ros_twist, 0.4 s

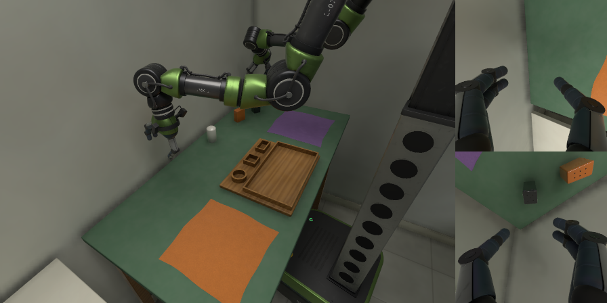R 621 -232 995, 31 -15 -94, 45 89 0, 70, tips 0 -44 146, 12 43 147, -12 43 147. L 511 477 1013, 48 0 -88, -88 0 -48, 75, tips 0 47 146, 12 -46 147, -12 -46 147. Base. Camera -86 803 1467, 54 -58 -61, -76 -65 -5

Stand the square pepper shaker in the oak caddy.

right_twist: {linear: {x: 0.000, y: -0.001, z: -0.106}, angular: {x: 0.00, y: 0.00, z: 0.00}}
right_gripper: {position: 0.070}
right_thumb: {thumb_x: 0.000, thumb_y: 0.000, thumb_z: 0.000}
right_index: {index_x: 0.000, index_y: 0.000, index_z: 0.000}
right_middle: {middle_x: 0.000, middle_y: 0.000, middle_z: 0.000}
left_twist: {linear: {x: -0.001, y: 0.001, z: -0.107}, angular: {x: 0.00, y: 0.00, z: 0.00}}
left_gripper: {position: 0.076}
left_thumb: {thumb_x: 0.000, thumb_y: 0.000, thumb_z: 0.000}
left_index: {index_x: 0.000, index_y: 0.000, index_z: 0.000}
left_middle: {middle_x: 0.000, middle_y: 0.000, middle_z: 0.000}
cmd_vel: {linear: {x: 0.000, y: 0.000}, angular: {z: 0.000}}
